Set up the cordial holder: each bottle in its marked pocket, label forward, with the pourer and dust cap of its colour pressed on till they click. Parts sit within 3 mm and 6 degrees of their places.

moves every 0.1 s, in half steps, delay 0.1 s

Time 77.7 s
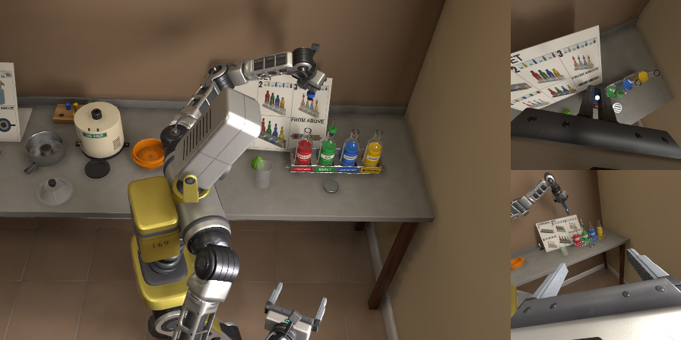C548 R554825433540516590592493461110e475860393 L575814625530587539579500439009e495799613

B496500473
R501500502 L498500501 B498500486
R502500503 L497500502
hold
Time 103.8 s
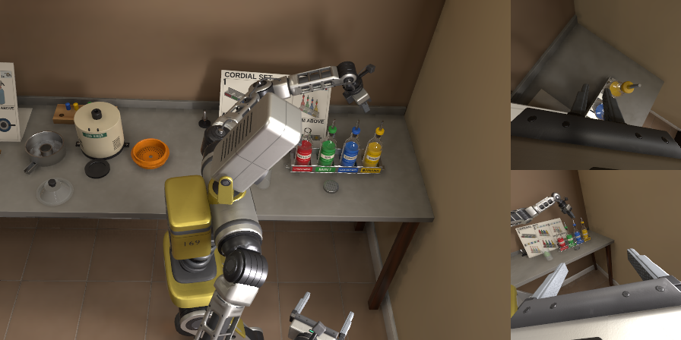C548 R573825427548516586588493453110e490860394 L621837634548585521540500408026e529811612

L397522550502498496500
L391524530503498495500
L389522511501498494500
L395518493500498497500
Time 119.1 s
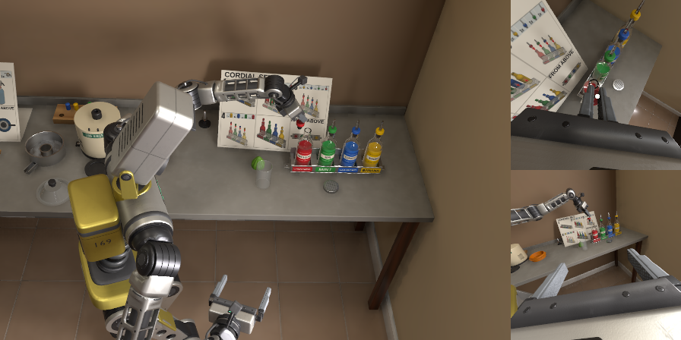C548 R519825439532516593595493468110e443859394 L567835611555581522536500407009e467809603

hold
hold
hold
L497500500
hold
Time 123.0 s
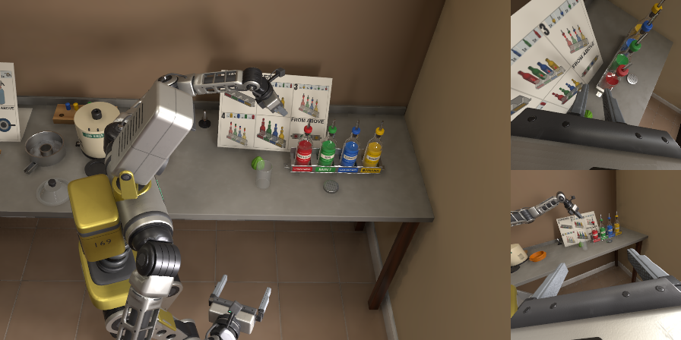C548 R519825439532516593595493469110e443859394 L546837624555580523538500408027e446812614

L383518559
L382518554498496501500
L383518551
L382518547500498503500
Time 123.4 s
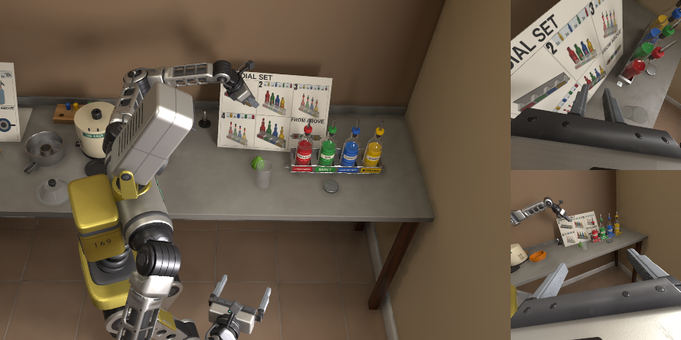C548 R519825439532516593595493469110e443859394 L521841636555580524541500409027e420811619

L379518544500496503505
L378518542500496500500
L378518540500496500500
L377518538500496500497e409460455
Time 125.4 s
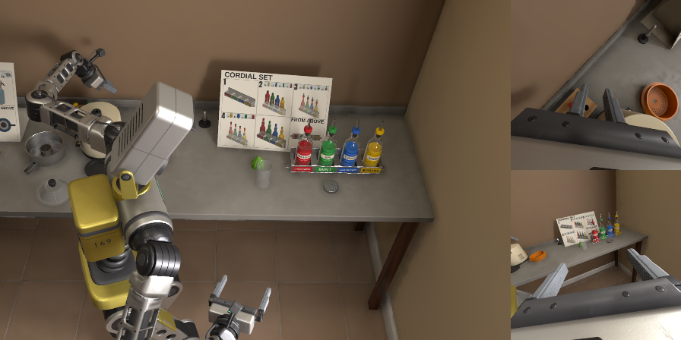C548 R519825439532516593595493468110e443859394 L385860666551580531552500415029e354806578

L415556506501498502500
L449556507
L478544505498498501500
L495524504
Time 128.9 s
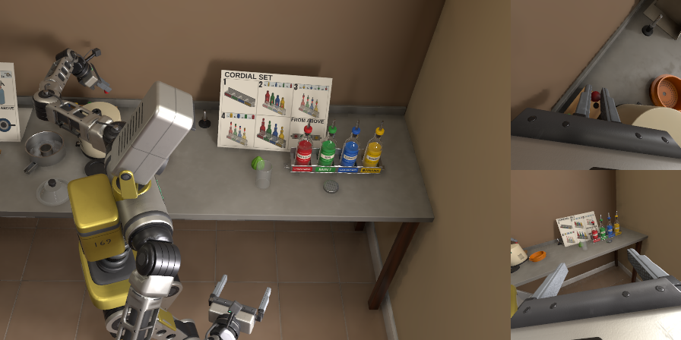C548 R519825439532516593595493468110e443859394 L385861670552581527546501411017e357808583

L622460460499502498500
L625474458
L627478458500504497500e507478509
L626480460e512476516
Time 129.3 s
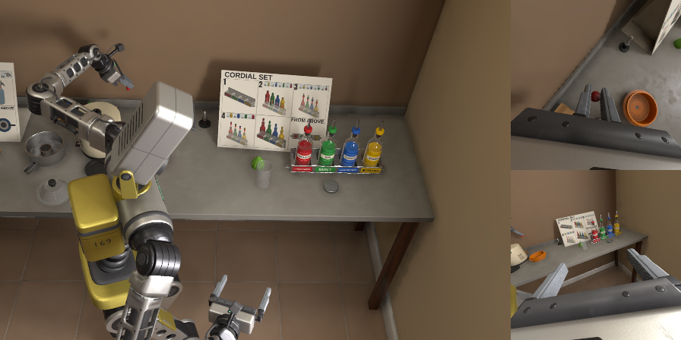C548 R519825439532516593595493468110e443859394 L410850662552581526545500411017e356798580

L626480460500502500500e521470527
L626480457500502500500e528472536
L626480457e533478542
L626480460499502498500e544484552
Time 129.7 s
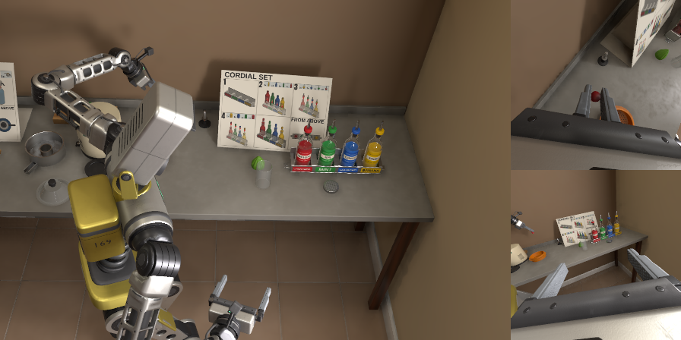C548 R519825439532516593595493468110e443859394 L438846653553581525543500410017e360793586

L626482460e551494559
L627482458500502500500e561506564
L627480458502502499500e570518567
L625480458500502500500e579534568
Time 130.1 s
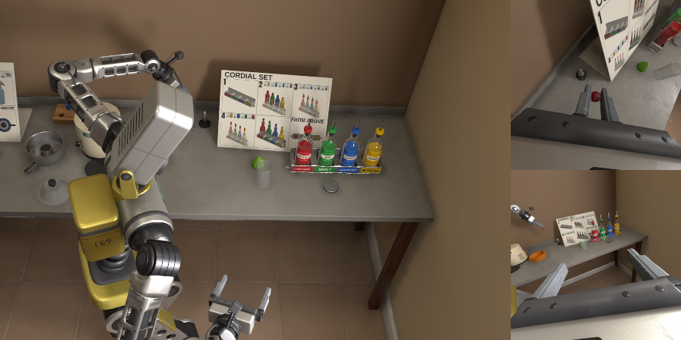C548 R519825439532516593595493468110e443859394 L465842644553581524541500409017e371791599

L625480458e594550568
L626480460499502498500
L626480460
L627480458502502499500
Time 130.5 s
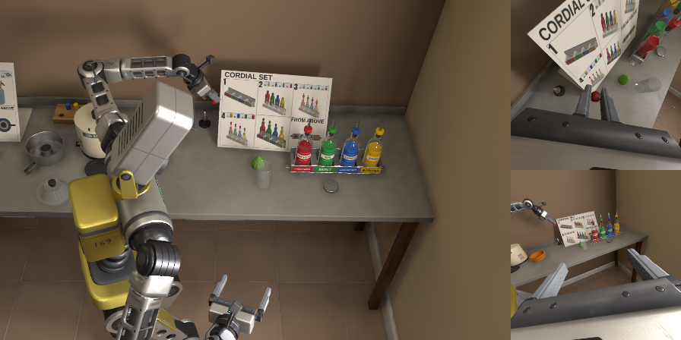C548 R519825439532516593595493468110e443859394 L493837634554581523540500408017e392801613

L627480458
L627480458502502499500e647536506
L626480457
L628480455
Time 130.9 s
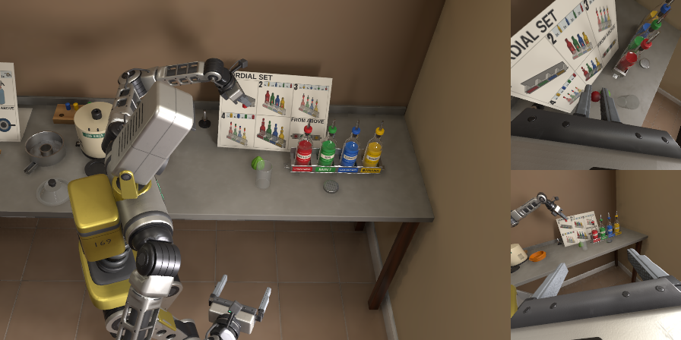C548 R519825440532516593595493468110e443859394 L520833626554581523539500408017e423813619

L628482455500502500500
L626482460
L621486463502502499500
L612492471
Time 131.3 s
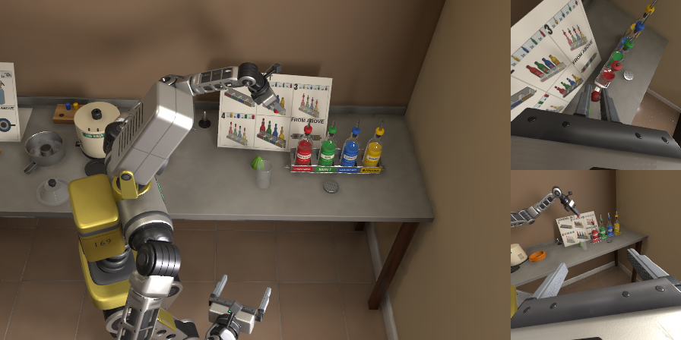C548 R519825439532516593595493468110e443859394 L548829617554581522538500408017e453813612

L585500482500502497500
L555506492
L527506502
L510502503
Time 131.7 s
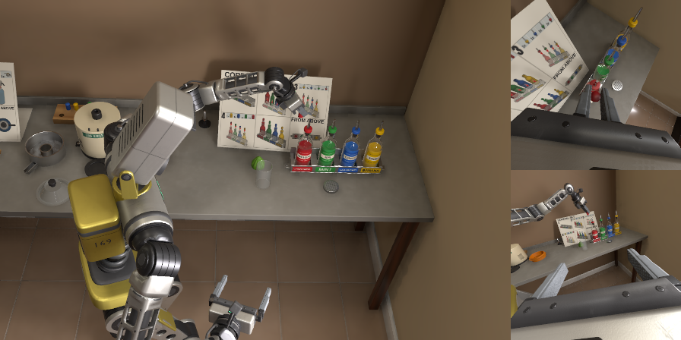C548 R519825439532516593595493468110e443859394 L567828612554581522537500407017e469810601

hold
hold
L517504509
L537510514
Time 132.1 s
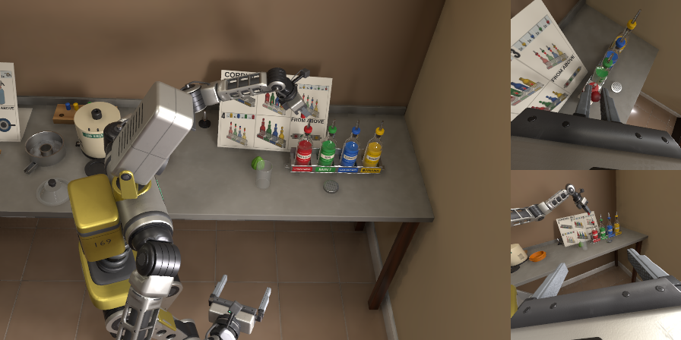C548 R519825439532516593595493468110e443859394 L568829612555581522537500407017e470810600

L537518512
L523524507
L511528504
L504530502
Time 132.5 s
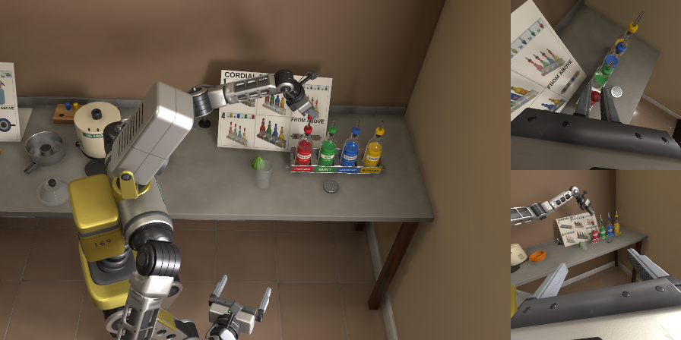C548 R519825439532516593595493468110e443859394 L575833615555581522537500407017e476808595

L501530502
L498528501
L498528501
L500526500
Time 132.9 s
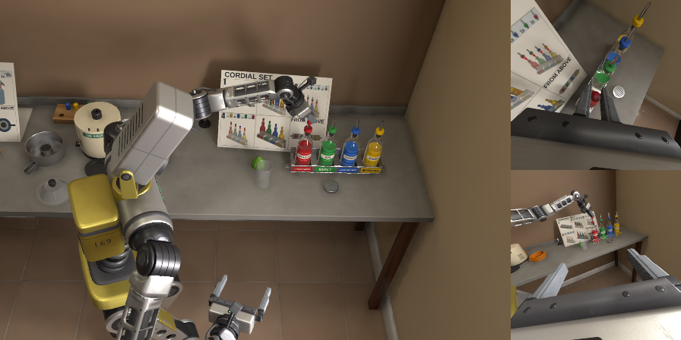C548 R519825439532516593595493468110e443859394 L575838615555581522537500407017e475811595

hold
L501524502
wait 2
L500514500
L500506500498500504515
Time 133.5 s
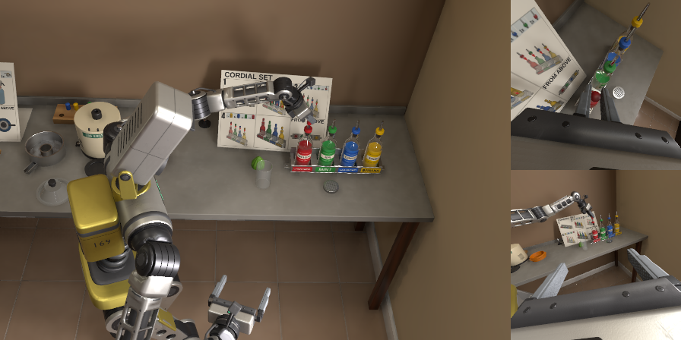C548 R519825439532516593595493468110e443859394 L575839615556580522537500407017e475812596

L500504500500500503505
L500502500
hold
L500498500500500500507
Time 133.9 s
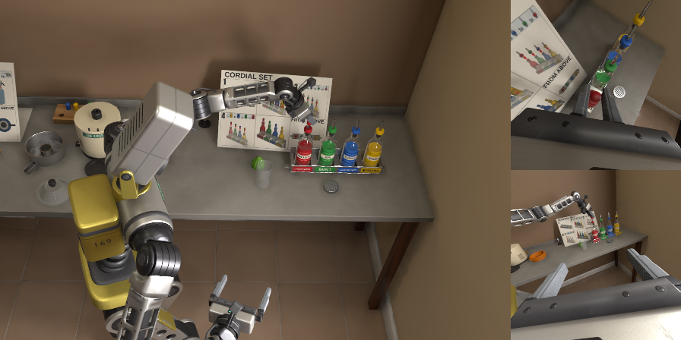C548 R519825439532516593595493468110e443859394 L575839615555580522537500407022e475812596

hold
hold
hold
L499496498
L486480496
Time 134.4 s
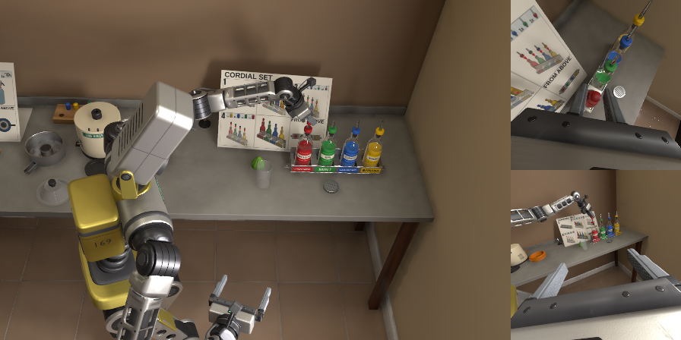C548 R519825439532516593595493468110e443859394 L575839615555581522537500407029e475812596

L471462492
L442452495
L417456501498498501500
L392476518498494501500
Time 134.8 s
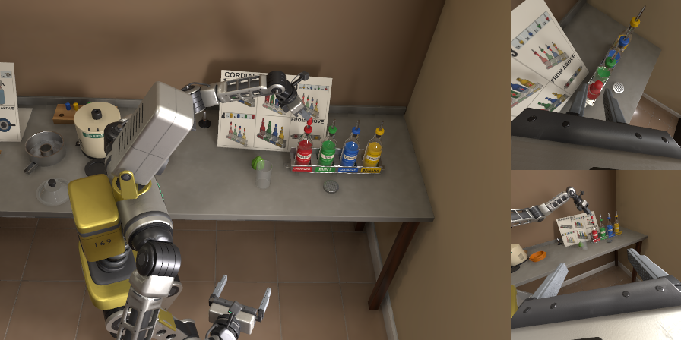C548 R519825439532516593595493468110e443859394 L566831614555580522537500407029e469811601

L379494531498492501500
L373510542498490501500
L373518546498488501500
L376522546501488502500
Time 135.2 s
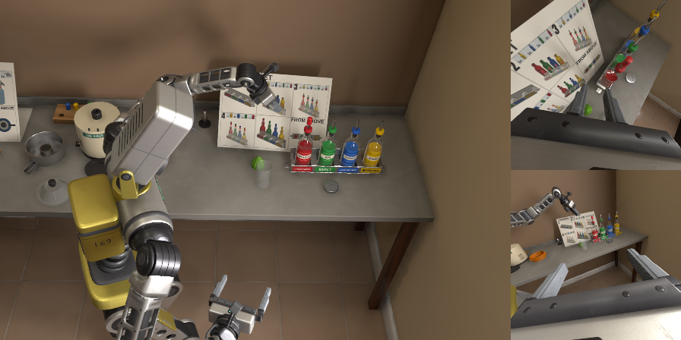C548 R519825439532516593595493469110e443859394 L540830621554580526543500410029e448814614

L376524546500488503500
L375524548498488501500
L376524549498488501500
L377524548498488501500
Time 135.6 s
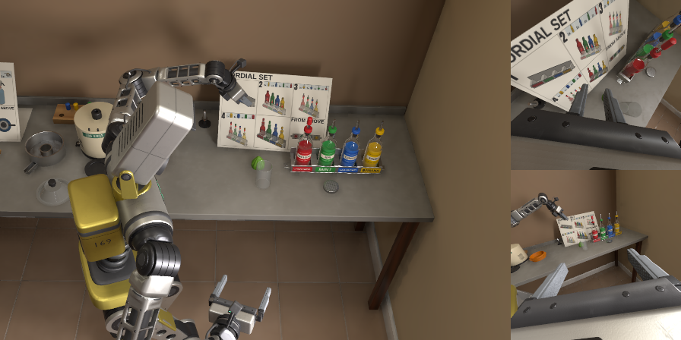C548 R519825439532516593595493469110e443859394 L513835631551580531551500414029e420813619

L376524546498488501500
L375524545500486500500
L377524544500486500500e390434447
L377524544498486501500
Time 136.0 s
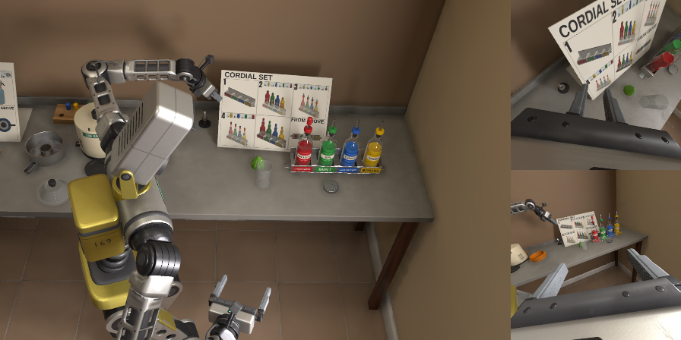C548 R519825439532516593595493468110e443859394 L486840641548580536560500420029e391800613

L375522545498486501500
L374522543501486502500
L375522542501486502500
L375524542500486500500e447480440
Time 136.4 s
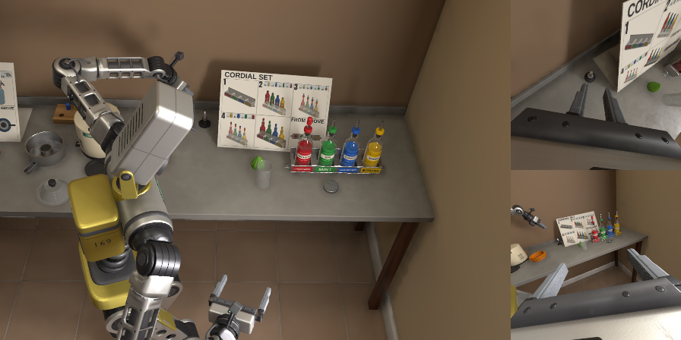C548 R519825439532516593595493468110e443859394 L459845650544581540568500426029e373788599

L374524540500486500500e453492443
L373524536498486501500e461494447
L374526533498486501500e464504452
L372526532500486500500e467516455
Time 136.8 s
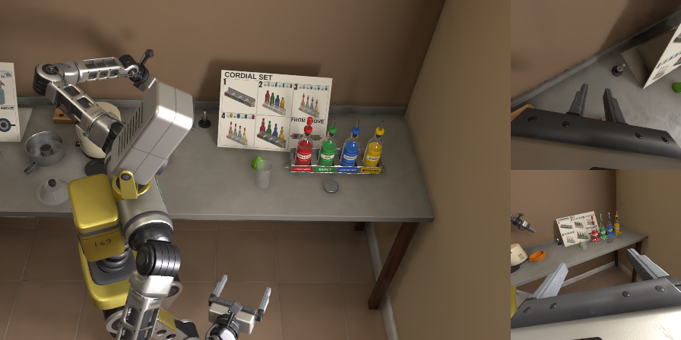C548 R519825439532516593595493468110e443859394 L431850658539581544575500434029e362785586

L373528529500486500500e469524458
L372530525501488502500e472532461
L372530522501488502500e474536464
L372530519498488501500e478542469
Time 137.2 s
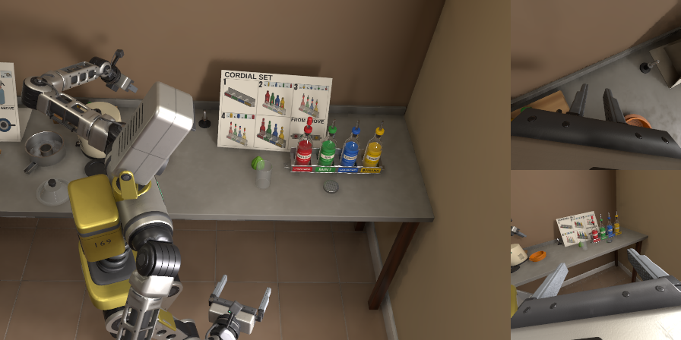C548 R519825439532516593595493468110e443859394 L403856664535580548581500442029e355790576

L373532516498488501500e483544475
L372536512501488502500e486546476
L374538508501490502500e490550480
L381540504498490501500e496552488
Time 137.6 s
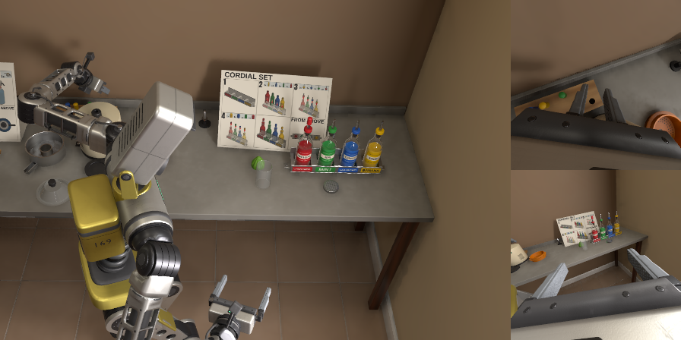C548 R519825439532516593595493468110e443859394 L375864667530581551586500449029e351800570

L397544502498492501500e501546494
L430542499
L462534494501498502500
L485520497
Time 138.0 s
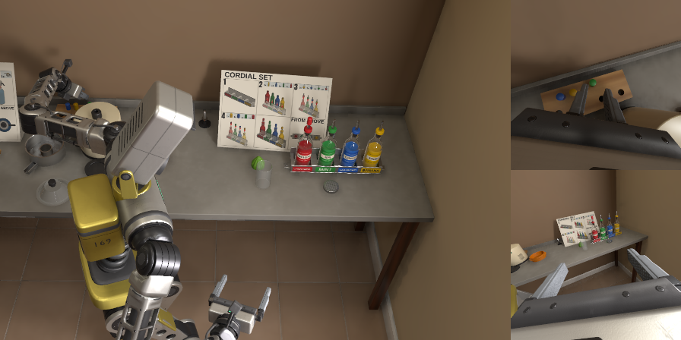C548 R519825439532516593595493468110e443859394 L357873667528581552588500453029e351811569

hold
L500500500
hold
hold
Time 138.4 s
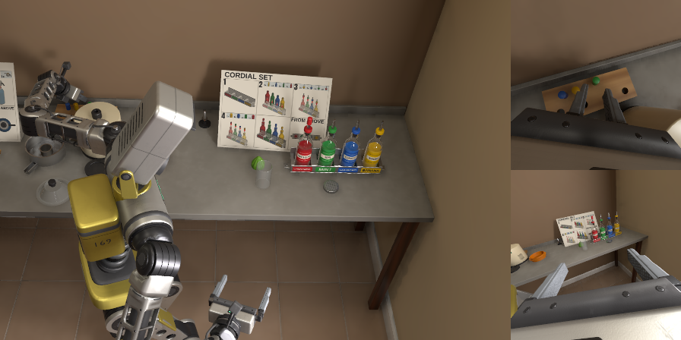C548 R519825439532516593595493468110e443859394 L355874667527581552588500453029e351813569

hold
L500498500
hold
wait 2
L506518511
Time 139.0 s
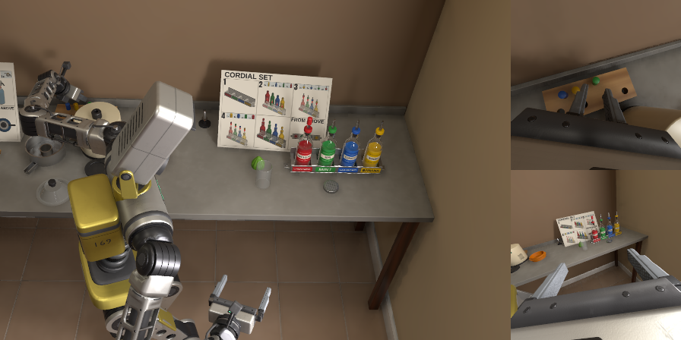C548 R519825439532516593595493468110e443859394 L355874667527581552588500453029e351812569

L513538523
L520548532
L519550534
L516546530
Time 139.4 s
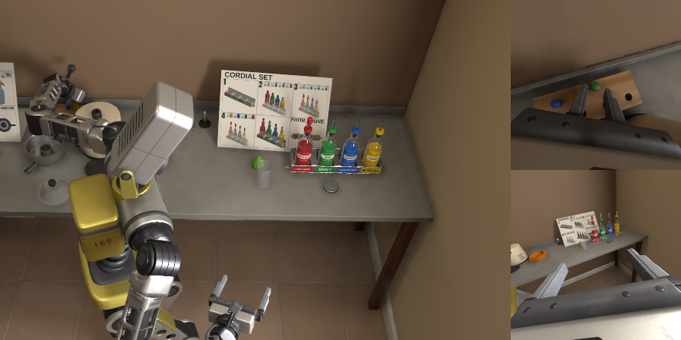C548 R519825439532516593595493468110e443859394 L358881671528581552588500453029e353816574

L513540526
L508524517
L503510508
hold
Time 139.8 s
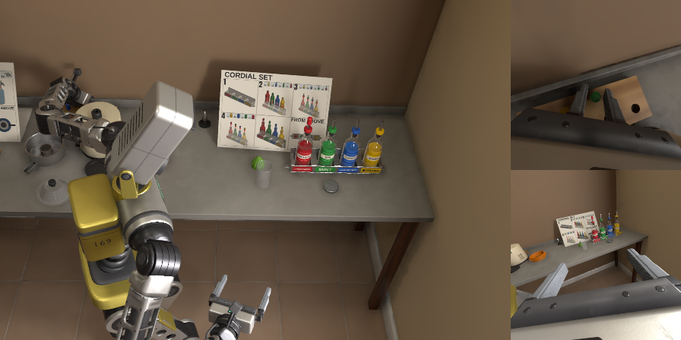C548 R519825440532516593595493468110e443859394 L361889677527581552588500453029e358822580

hold
L502500499500500500471
hold
hold
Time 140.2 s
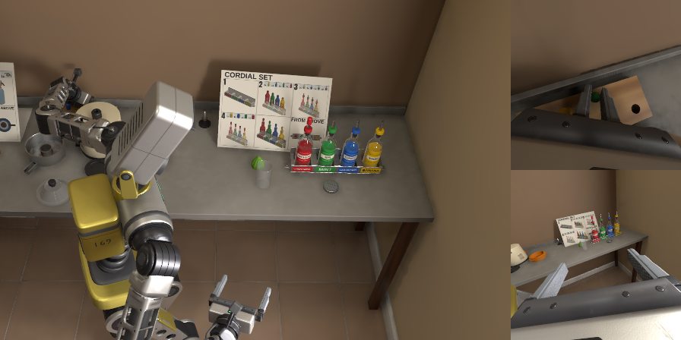C548 R519825439532516593595493468110e443859394 L361889677527581552588500453017e358822580

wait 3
L500478500
L502452499
L512424496500504500500
L528408491499508498500
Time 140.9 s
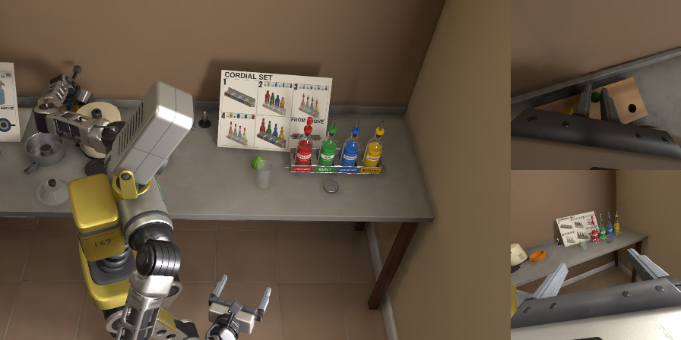C548 R519825440532516593595493468110e443859394 L361885676527581552588500453017e356819580

L558414480499512498500e483446478
L587432472500514500500e485454474
L605452466500516500500
L613464462500518500500
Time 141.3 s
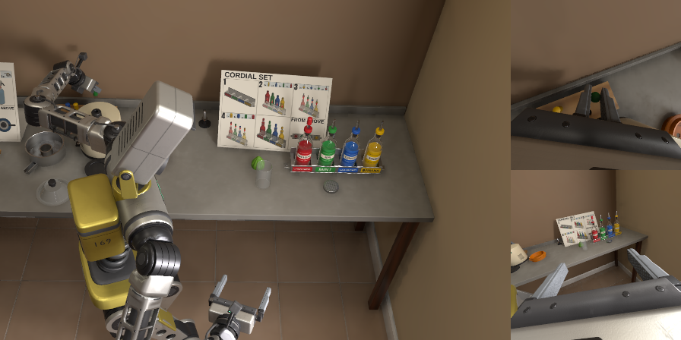C548 R519825439532516593595493468110e443859394 L373867672531581550585500447017e353807575

L617470461500520497500
L617472461500520497500
L617470461499518498500
L616470460500518500500e513474520
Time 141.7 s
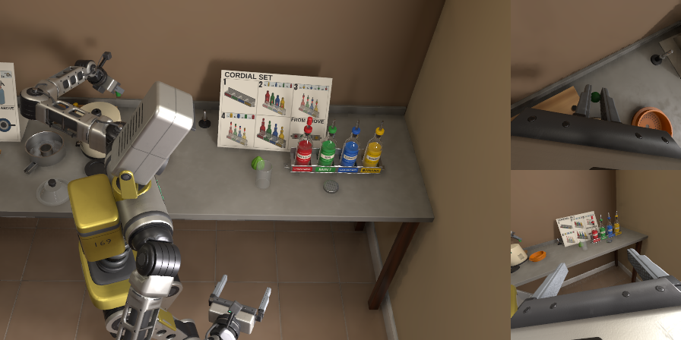C548 R519825439532516593595493468110e443859394 L398860664538581545576500435017e353798574

L617472459500518500500
L616470460500518500500
L617470461500518500500
L614474461499516498500e528488542
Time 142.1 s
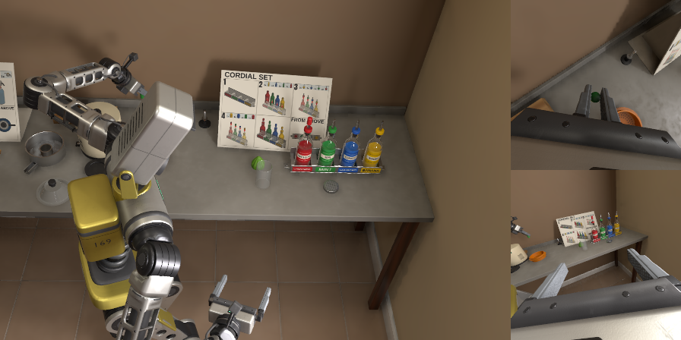C548 R519825439532516593595493468110e443859394 L423853655543581540567501426017e356791579

L604490464499514498500e530498545
L591508470502512499500e530502545
L559524481502508499500
L527532492
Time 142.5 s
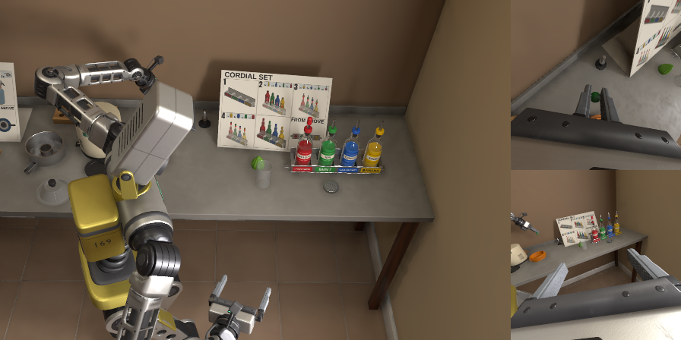C548 R519825439532516593595493468110e443859394 L446851648547581535559500419017e363789588

L506522498
L499508498
hold
hold
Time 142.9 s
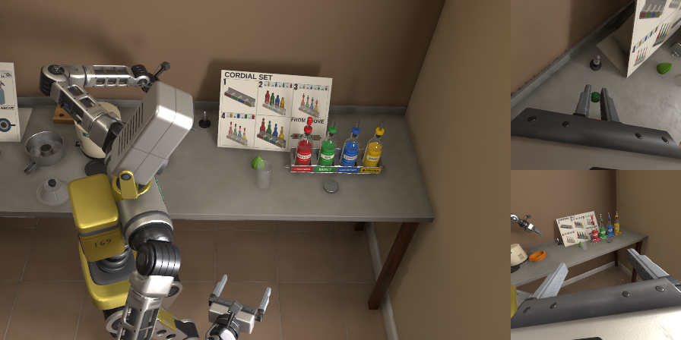C548 R519825439532516593595493468110e443859394 L450855646548581534558500418017e365790591

B499500499
B497500492
B494500478
R499500498 L501500502500502500500 B490500463
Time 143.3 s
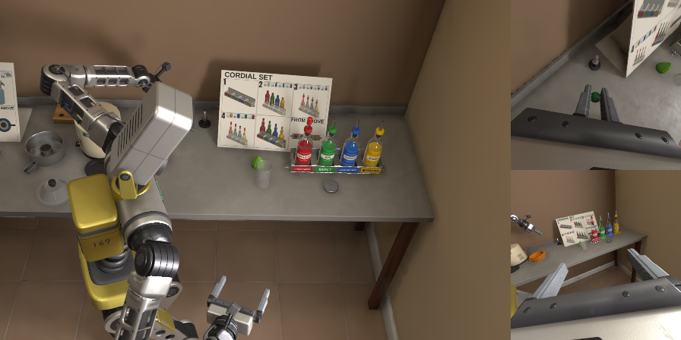C548 R517825438534516593594493467110e442859393 L451855646549581533556500417017e365790591

L503500500 B487501449
B484501439
R499500498 L502500499 B483501433
B482501430
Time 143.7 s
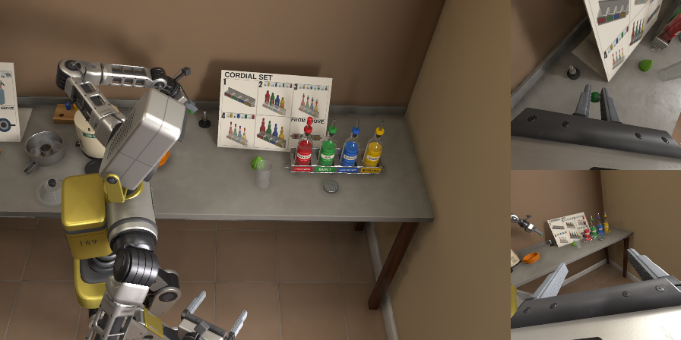C548 R502825422548516586587493452110e423859391 L471855639554581525541500409017e376790598

B482501431
B483501436
B485501444
R501500502 B489501455
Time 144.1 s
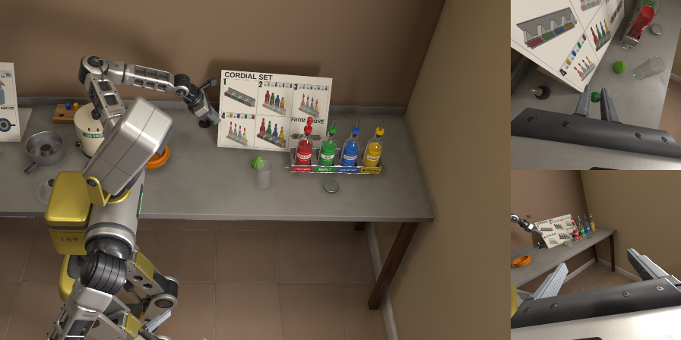C548 R480825407565516575576493435110e396859392 L493855625558581513522500403017e392790605

L498500501 B493500470
B497500486
R504500502 L498500501 B504500503
B515500521
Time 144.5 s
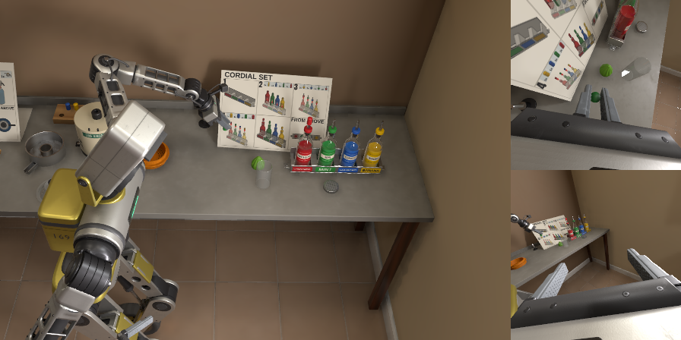C548 R471825402570516569571493430110e383859395 L501855619558581509515500401017e400790607

L500502503 B528501539
B539502553
B545502560
B545502560
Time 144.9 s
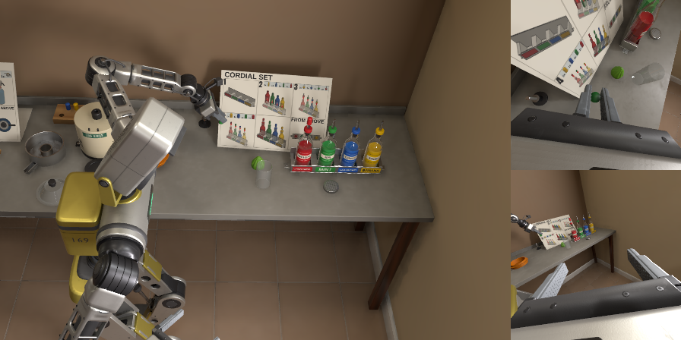C548 R490825409563516576578493438110e404859392 L497855627557581515525500403017e398790604

R500500500 L498500501500498500500 B540502554
B530502541
B517501524
L499498498
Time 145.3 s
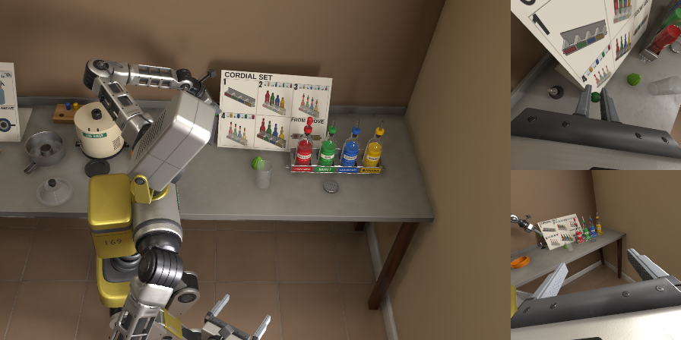C548 R521825424549516586587493452110e436859392 L490855640554581525542500409017e396790600

R495500497 L500498497
hold
hold
hold
